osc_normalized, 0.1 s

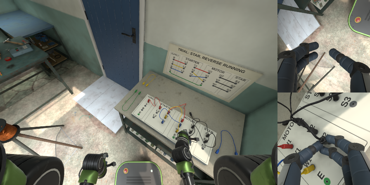R 322 -339 862, 28 -56 -78, -95 -6 -30, 0, tips 0 -10 145, 12 12 147, -12 -3 142. L 192 221 806, 43 7 -90, -89 -16 -44, 21, tips 0 20 145, 12 -19 147, -12 -19 147. Base. Head 0 53. Camera 103 1 1661, 61 0 -80, 0 -100 0

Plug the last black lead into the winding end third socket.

[0.001, -0.005, -0.013, 0.000, 0.000, 0.000, 1.00, 0.000, 0.000, 0.000, 0.000, 0.000, 0.000, 0.000, 0.000, 0.000, 0.000, 0.000, 0.000, 0.000, 0.000, 0.000, 0.66, 0.000, 0.000, 0.000, 0.000, 0.000, 0.000, 0.000, 0.000, 0.000, 0.000, 0.000, 0.000, 0.000, 0.000]
